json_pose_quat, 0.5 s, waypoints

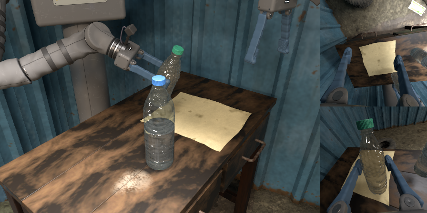R 404 198 176, 49 76 -44, 81 -58 -10, 64. L 562 430 270, 0 0 -100, 21 -98 0, 124. Camera 1129 -103 531, -80 31 -51, 36 93 -1
{"right": {"position": [0.404, 0.198, 0.176], "rotation": [0.280, -0.767, -0.362, -0.450], "gripper": 0.064}, "left": {"position": [0.562, 0.430, 0.270], "rotation": [0.000, -0.994, -0.108, 0.000], "gripper": 0.124}}

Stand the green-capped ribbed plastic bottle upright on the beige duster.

{"right": {"position": [0.413, 0.305, 0.135], "rotation": [0.339, -0.653, -0.379, -0.561], "gripper": 0.059}}
